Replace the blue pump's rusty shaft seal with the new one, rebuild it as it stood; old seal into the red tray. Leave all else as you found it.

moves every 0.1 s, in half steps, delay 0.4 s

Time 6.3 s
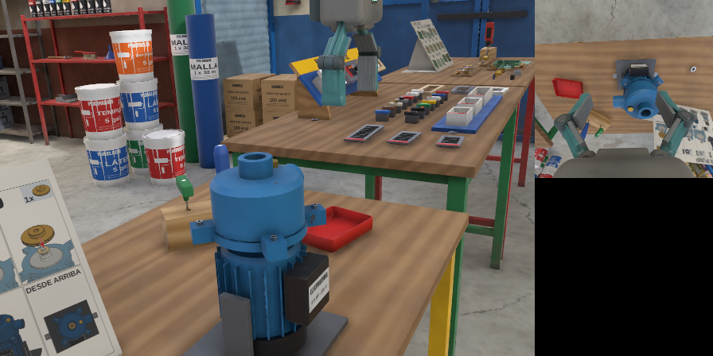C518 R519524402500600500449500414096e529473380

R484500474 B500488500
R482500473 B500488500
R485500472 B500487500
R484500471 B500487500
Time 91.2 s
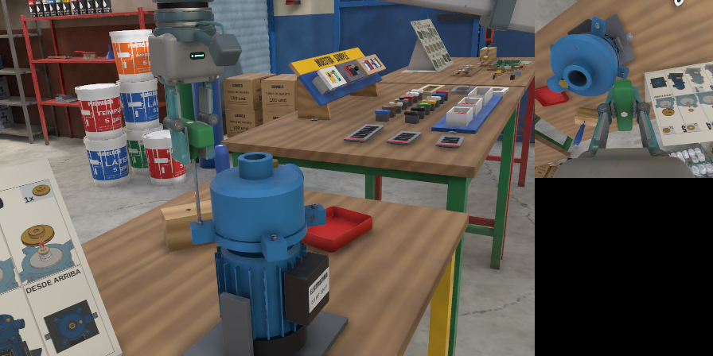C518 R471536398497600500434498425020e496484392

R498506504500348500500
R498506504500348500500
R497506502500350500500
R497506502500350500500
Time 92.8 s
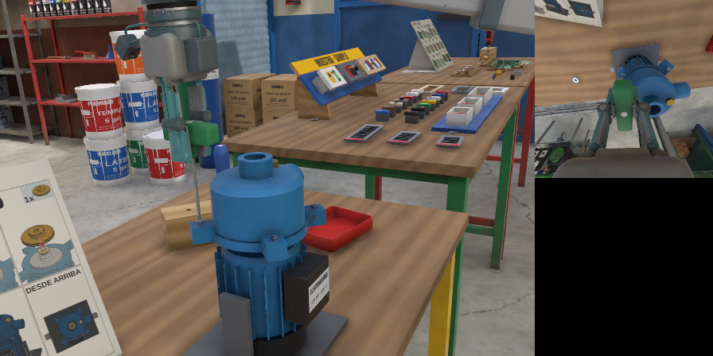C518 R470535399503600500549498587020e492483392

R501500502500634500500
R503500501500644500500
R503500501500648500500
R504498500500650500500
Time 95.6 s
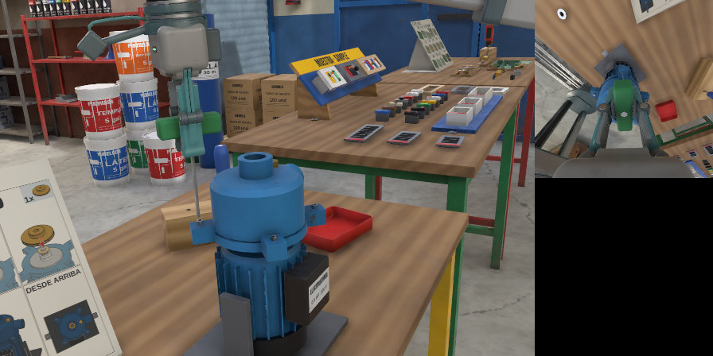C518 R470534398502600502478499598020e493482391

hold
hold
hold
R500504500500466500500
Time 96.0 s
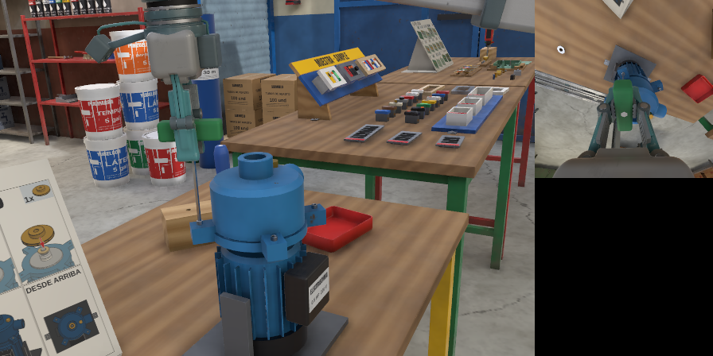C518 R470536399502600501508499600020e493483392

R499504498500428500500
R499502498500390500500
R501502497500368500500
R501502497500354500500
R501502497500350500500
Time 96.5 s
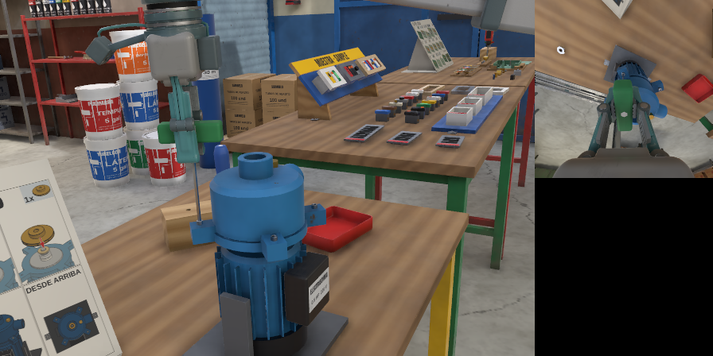C518 R470536399502600501499499600020e493484391

R502502499500350500500
R502502499500350500500
R502502499500350500500
R503502501500348500500
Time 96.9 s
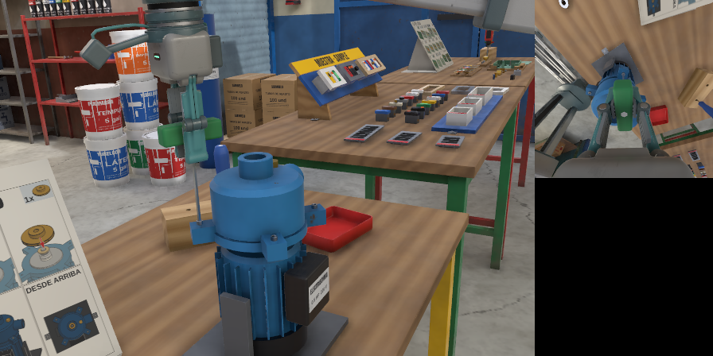C518 R470536398501600503430499572020e494484390

R503502501500348500500
R503502501500350500500
R501502502500350500500
R501502502500350500500
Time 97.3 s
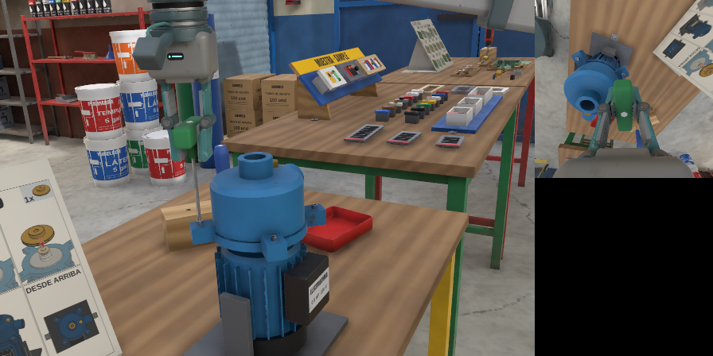C518 R471536398499600502400499492020e495484391

R502502503500350500500
R499502503500350500500
R499502503500350500500
R499502503500348500500
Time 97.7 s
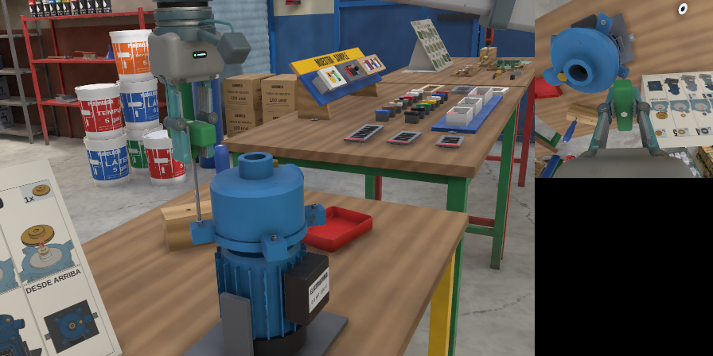C518 R471536398497600500443499418020e496484392

R499502503500348500500
R498502504500350500500
R497502502500350500500
R497502502500350500500
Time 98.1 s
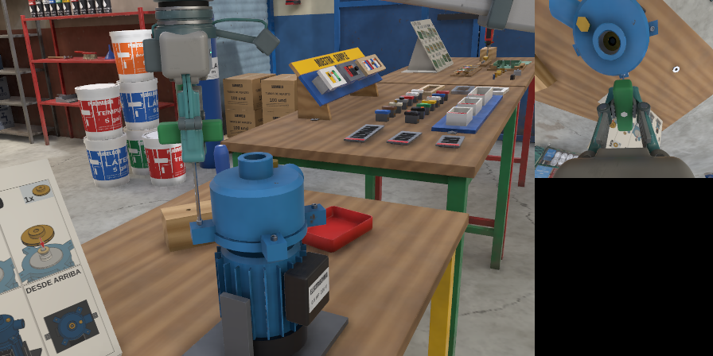C518 R471535399498600498527499404020e496483393

R497502499500350500500
R497502499500350500500
R497502499500348500500
R497502499500352500500
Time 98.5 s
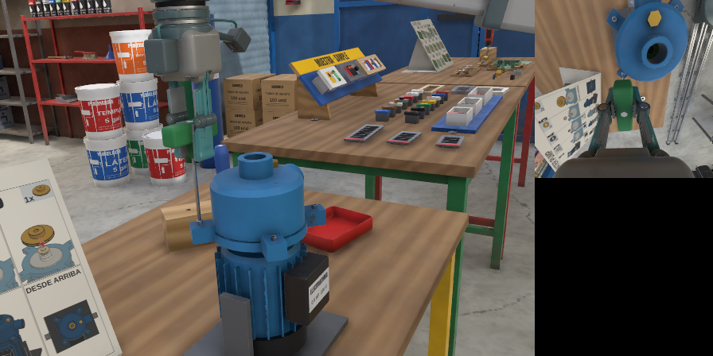C518 R471535399500600497592498460020e494483394

R497502499500364500500
R499502498500384500500
R499492498500422500500
R500484500500466500500
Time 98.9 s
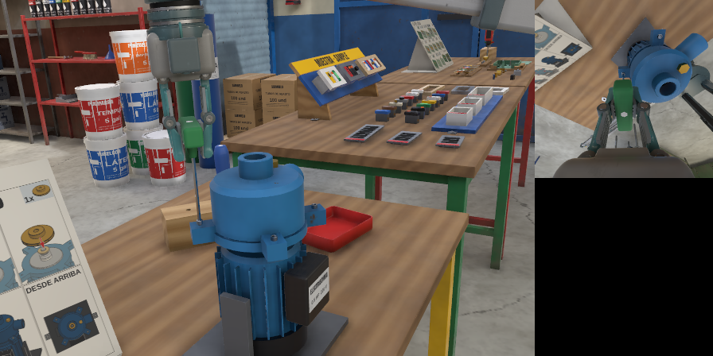C518 R471535399503600499589498546020e493483393

R501482502500526500500
R501482502500576500500
R501494502500614500500
R501500502500634500500
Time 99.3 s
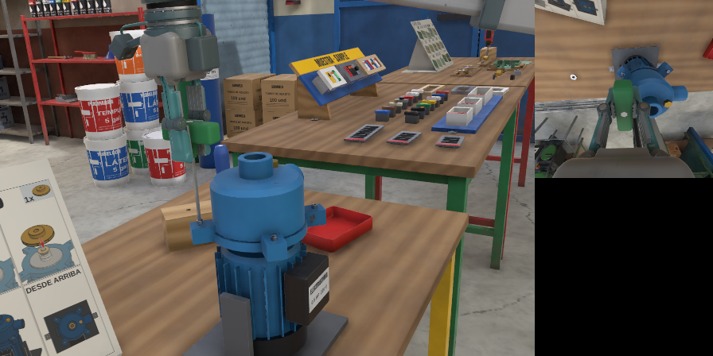C518 R470535399503600500546498589020e492483392

R503500501500644500500
R504498500500648500500
R503500501500650500500
R503500501500650500500
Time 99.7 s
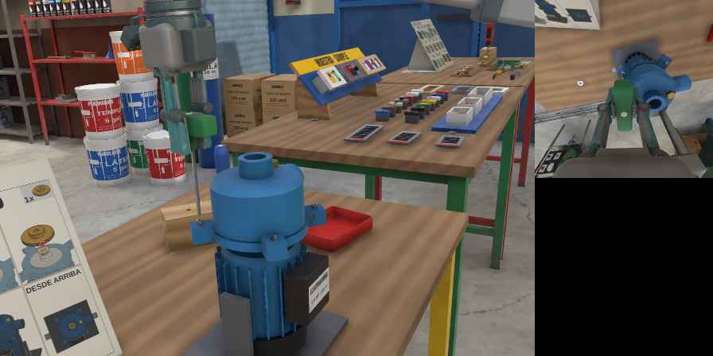C518 R470533399503600499579498561020e492481393

R503500498500650500500
R502498496500650500500
R502500496500650500500
R501500497500650500500
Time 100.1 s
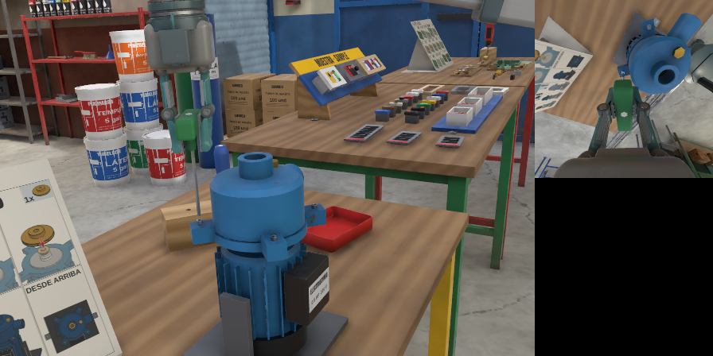C518 R471533399501600497598498479020e494481394

R501500497500650500500
R499498498500652500500
R498498497500652500500
R499500498500650500500
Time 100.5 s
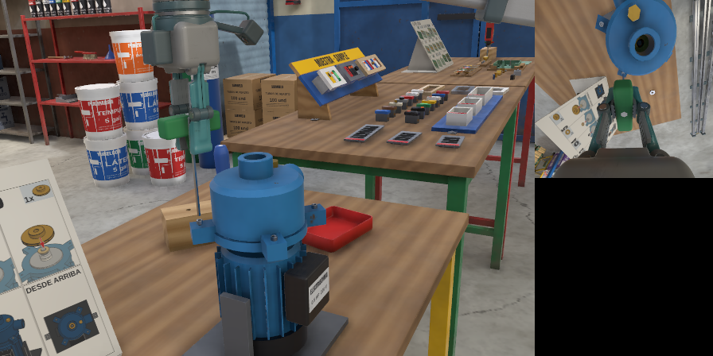C518 R471533399499600498546498411020e496481393

R499500498500650500500
R499500498500650500500
R497500499500650500500
R497500499500650500500
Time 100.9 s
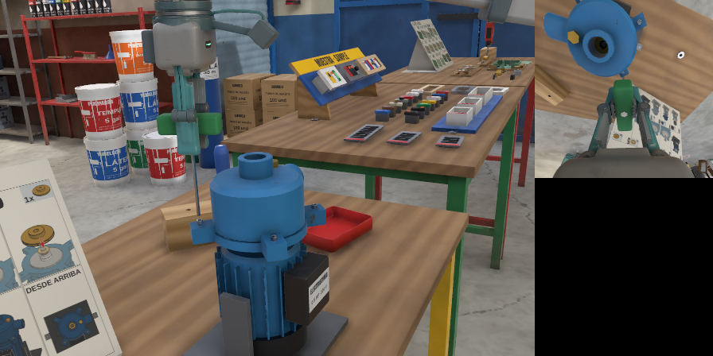C518 R471533398497600500460499408020e496481392

R497500499500652500500
R497500499500652500500
R498498501500650500500
R497500502500650500500
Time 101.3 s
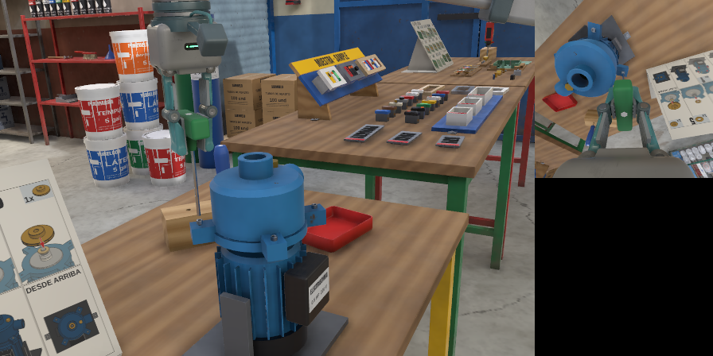C518 R471533398498600502404499472020e495481391

R497500502500650500500
R499504503500648500500
R499504503500632500500
R501506502500608500500
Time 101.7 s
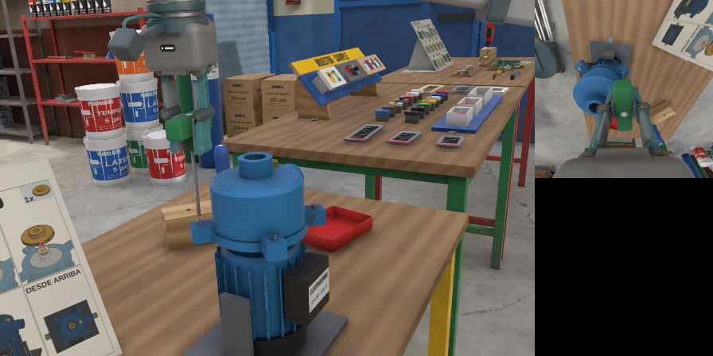C518 R470533398500600503418499557020e494481390

R501510502500568500500
R500514500500534500500
hold
R500506500
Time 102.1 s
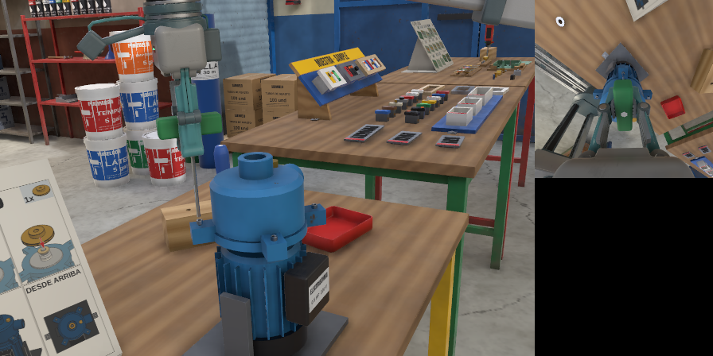C518 R470534399502600501486499599020e493482392

hold
hold
R500502500500466500500
R499502498500430500500
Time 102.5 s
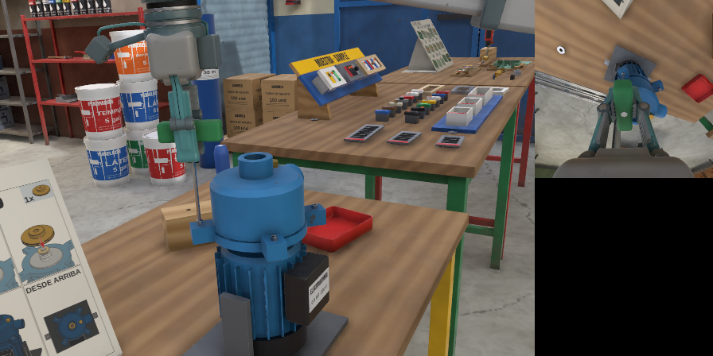C518 R470535399502600501508499600020e492483392

R499502498500392500500
R501502497500368500500
R501502497500356500500
R501502497500352500500
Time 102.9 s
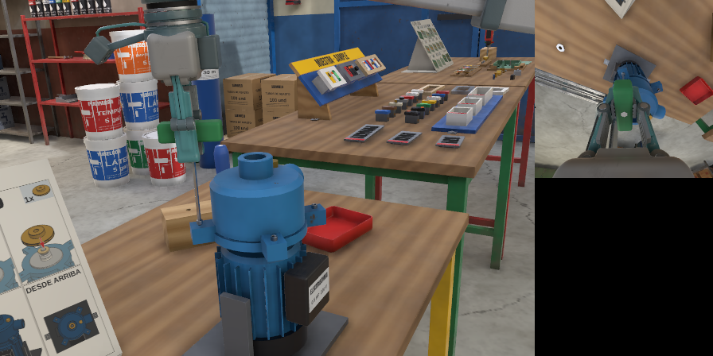C518 R470535398502600501492499600020e493483391

R502502499500350500500
R502502499500350500500
R503502501500350500500
R503502501500350500500
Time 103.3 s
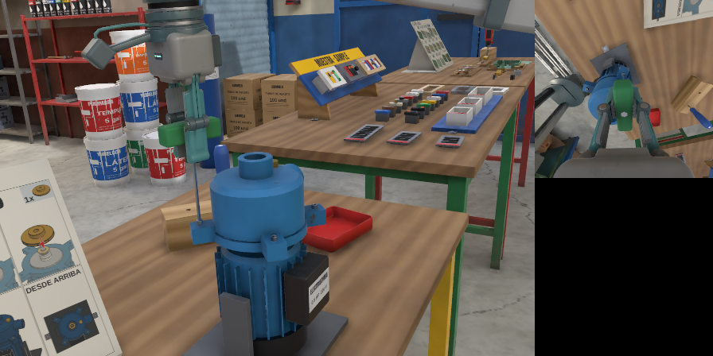C518 R470535398501600503423499564020e494483390

R503502501500348500500
R503502501500348500500
R501502502500350500500
R501502502500350500500
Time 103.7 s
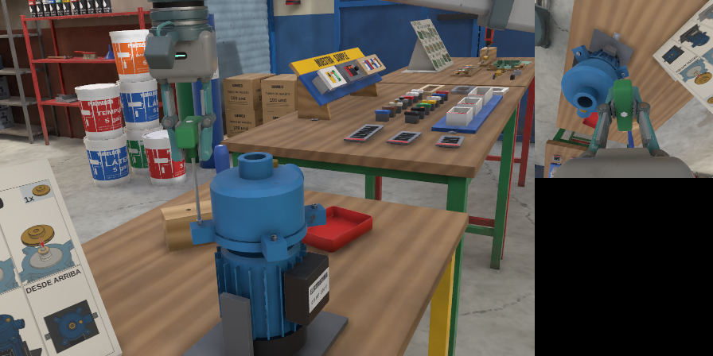C518 R471535398498600502402499481020e496483391

R501502502500350500500
R499502503500350500500
R499502503500350500500
R499502503500350500500
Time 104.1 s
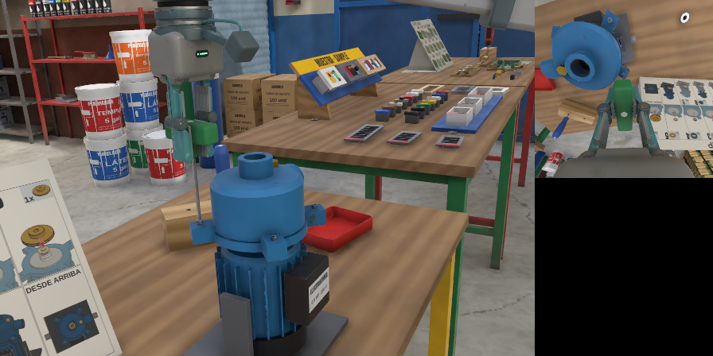C518 R471535398497600500452499412020e496483392

R498502504500348500500
R498502504500348500500
R497502502500348500500
R497502502500350500500
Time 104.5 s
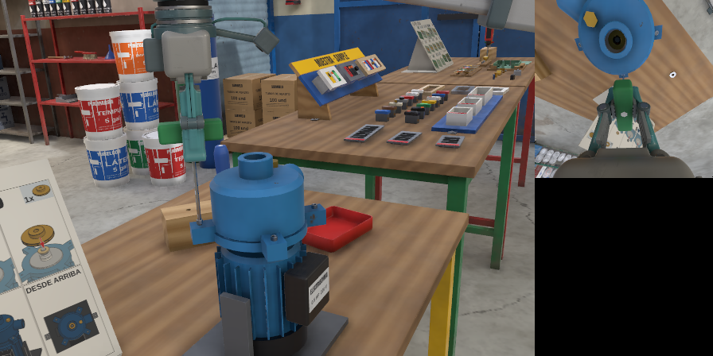C518 R471535399498600498538499407020e496483393

R496502500500350500500
R497502499500350500500
R497502499500350500500
R497502499500352500500
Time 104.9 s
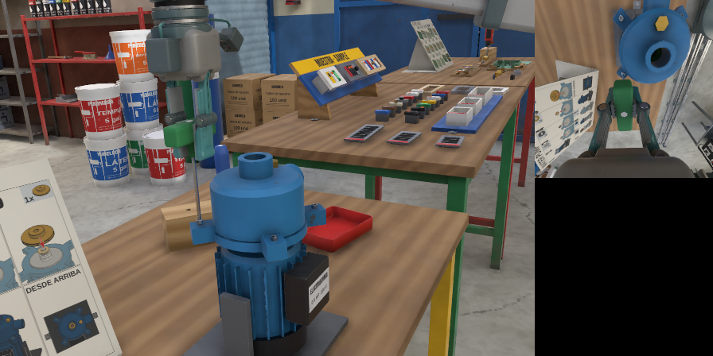C518 R471535399501600497596498471020e494483394

R497502499500364500500
R497502499500384500500
R500492500500422500500
R500484500500466500500
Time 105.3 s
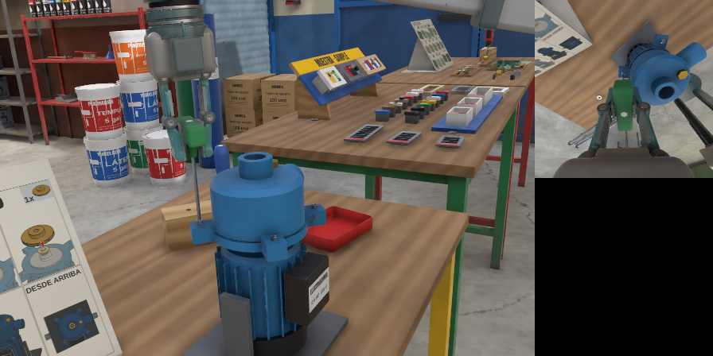C518 R470535399503600499584498555020e493483393

R501482502500524500500
R501488502500576500500
R501496502500614500500
R501498502500636500500
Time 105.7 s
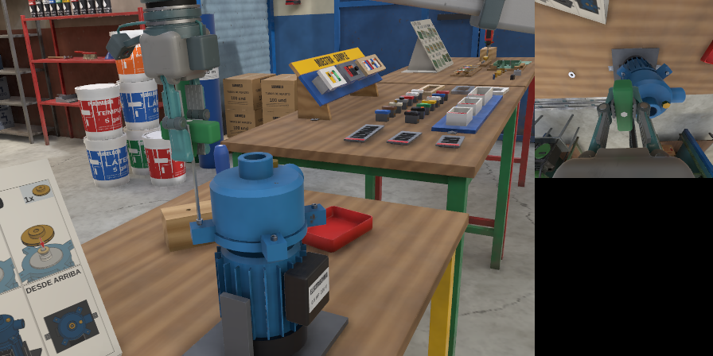C518 R470534399503600501545498589020e492482392

R503498501500644500500
R504498500500648500500
R504500500500650500500
R502500499500650500500
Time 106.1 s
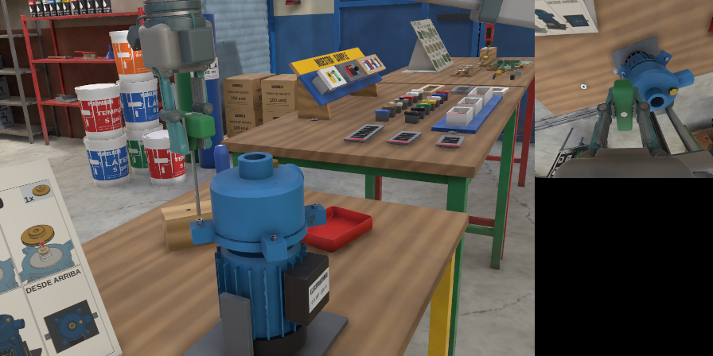C518 R470533399503600499585498552020e492481393

R502500499500650500500
R501500497500650500500
R502500496500650500500
R502498496500650500500
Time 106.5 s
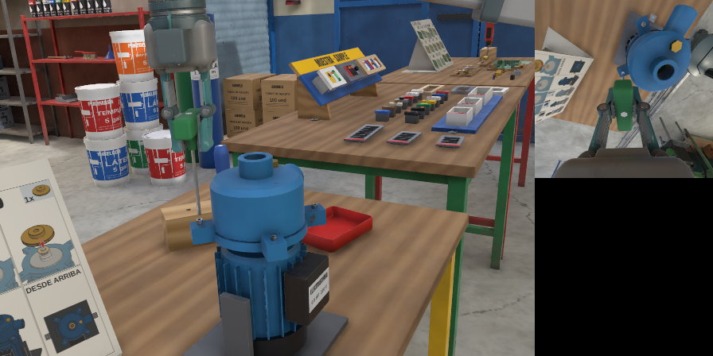C518 R471533399501600497595498468020e494481394

R501498497500650500500
R501500497500652500500
R499500498500652500500
R498500497500650500500
